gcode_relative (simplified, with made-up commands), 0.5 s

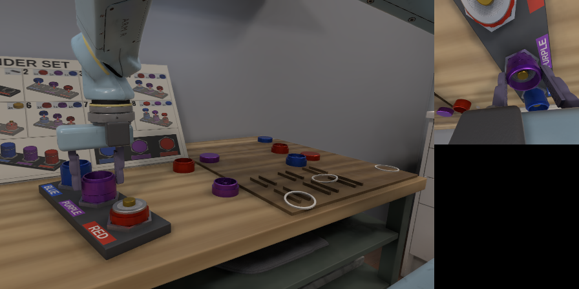R 535 339 52, -1 0 -100, 0 100 0, 51. Base. Camera 73 430 206, 83 -51 -21, -52 -85 2

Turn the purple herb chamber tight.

G91 G1 X-6.6 Y0.1 Z-0.1 A0.2 B-0.1 C-15.2 S41.9
